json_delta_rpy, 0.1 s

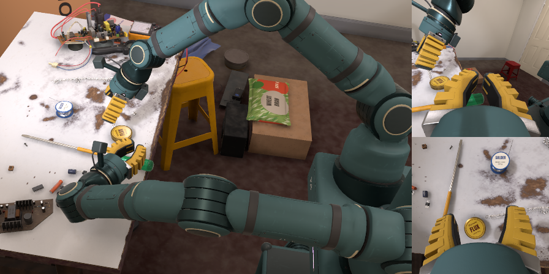R 719 -242 87, 49 9 -87, 19 -98 0, 71. L 616 -86 105, -41 -91 0, -91 41 0, 10. Camera 425 721 965, 2 -72 -70, -99 -13 10

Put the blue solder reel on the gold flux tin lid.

{"right": {"position": {"x": 23.2, "y": -7.2, "z": 1.1}, "rotation": {"roll": 0.4, "pitch": -1.3, "yaw": -2.4}, "grip": 0.85}, "left": {"grip": 0.10}}
